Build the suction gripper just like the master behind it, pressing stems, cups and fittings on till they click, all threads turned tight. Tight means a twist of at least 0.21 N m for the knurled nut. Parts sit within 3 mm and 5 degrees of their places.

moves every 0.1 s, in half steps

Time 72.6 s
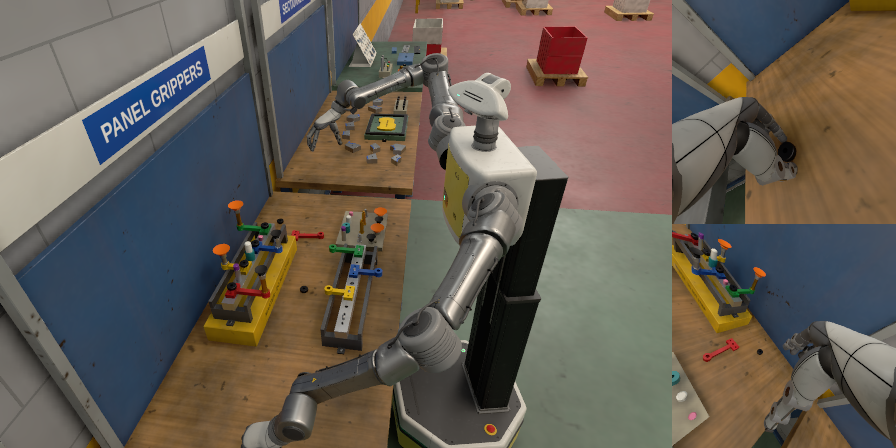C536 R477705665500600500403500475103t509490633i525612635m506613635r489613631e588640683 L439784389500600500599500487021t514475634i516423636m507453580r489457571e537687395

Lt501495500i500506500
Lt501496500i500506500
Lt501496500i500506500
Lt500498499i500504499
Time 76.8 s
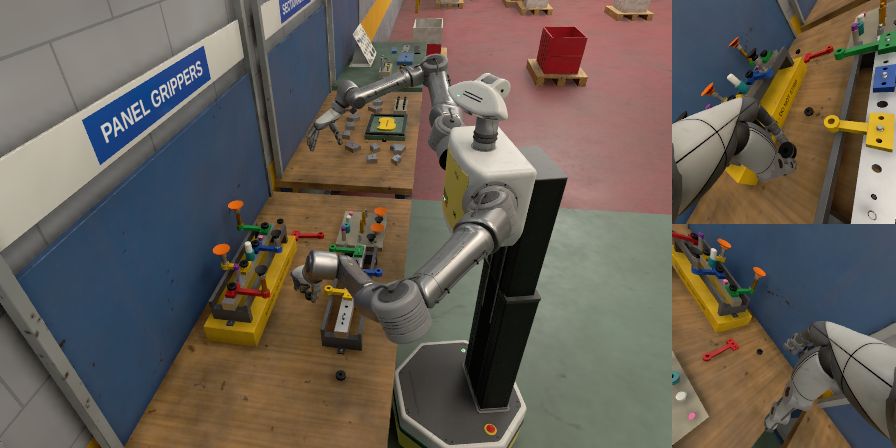C536 R477705665500600500403500475103t509490633i525612635m507613635r489613631e588640683 L466752499499600499558500418013t515470634i517430635m507451568r489453560e523675405

L559494610501528498500t502482495
L560494608501528498500t502482495
L563496608503526499500t502482495
L565496607502524501500t502482495
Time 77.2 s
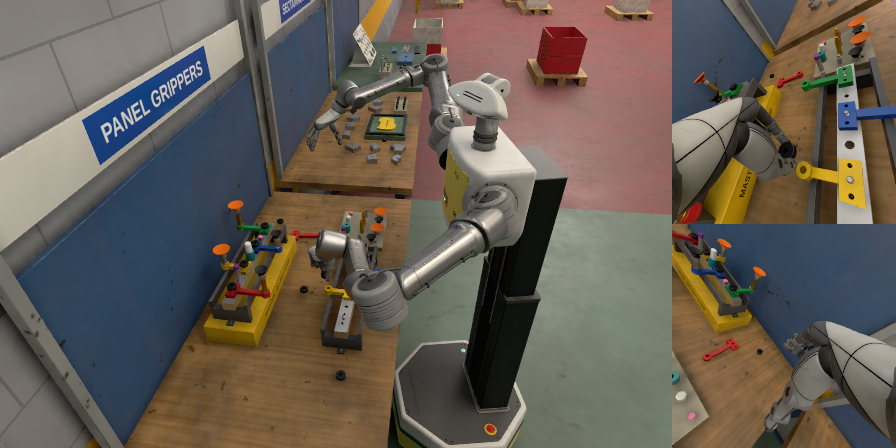C536 R477705665500600500403500475103t509490633i525612635m506613635r489613631e588640683 L478751522500600499540499408013t515470634i517430635m507451568r489453560e512679417

L567498608502524501500t502482495
L568500606500522500500t502482495e454518584
L569502605500518500500t502482495
L570504603500514500500t502482495
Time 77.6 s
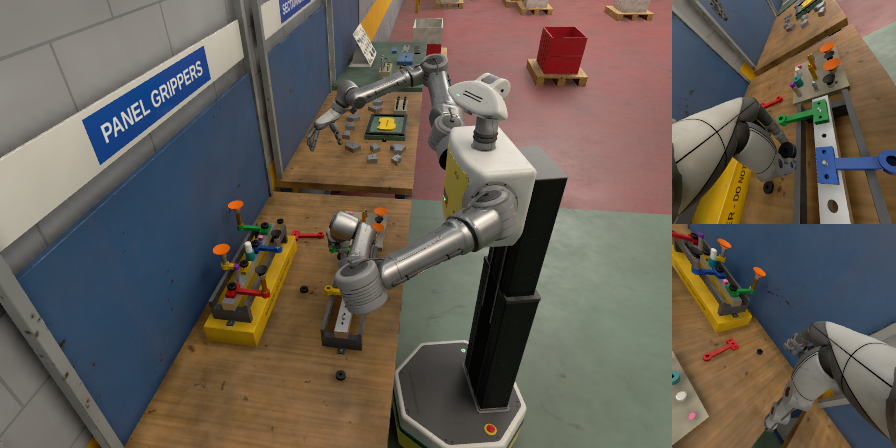C536 R477705665500600500403500475103t509490633i525612635m507613635r489613631e588640683 L492751545500600499525499403013t515470634i517430635m507451568r489453560e503684434

L565510595503510499500t502482495
L557512581t502482495
L546516561t502482495
L533522540t502482495
